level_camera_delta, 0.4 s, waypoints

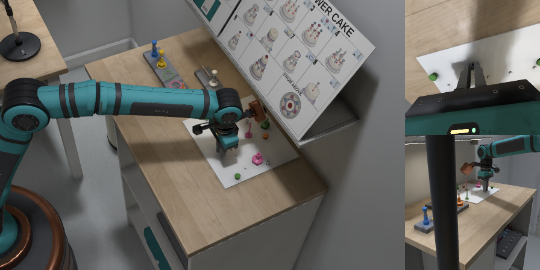R 120 1389 1003, 0 100 0, -44 0 90, 10. Camera 1415, 3 79 61, 100 -4 0

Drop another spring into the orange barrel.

R481481533501495499490
